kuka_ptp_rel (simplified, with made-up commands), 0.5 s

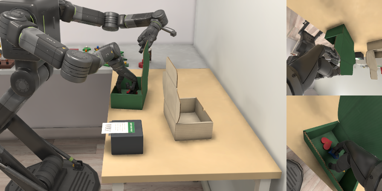R joints 72 27 -91 108 46 -71 62, 422 -13 833, -16 -7 -99, 89 42 -17, 36, tips 15 21 125, 23 72 125, 6 72 125, -10 40 66, -21 39 60. L joints 68 38 -55 68 126 -95 138, 511 122 1026, 0 -100 0, 56 0 83, 45, tips 15 -17 124, 24 -77 125, 6 -77 125, -10 -40 67, -22 -39 60. Torso joints 297. Base. Camera 669 -1444 1455, -10 91 -40, 99 12 1

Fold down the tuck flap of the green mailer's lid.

R: PTP_REL {A1 -0.26, A2 -0.17, A3 -0.35, A4 -0.60, A5 -0.27, A6 0.56, A7 -0.05}
R: GRIP(39.0)
R: SET_index({index_x 0.4, index_y 1.2, index_z 0.1})
R: SET_middle({middle_x 1.0, middle_y 1.1, middle_z -0.3})
L: PTP_REL {A1 0.04, A2 -0.21, A3 -0.07, A4 -0.45, A5 -0.06, A6 -0.12, A7 -0.19}
L: GRIP(45.3)
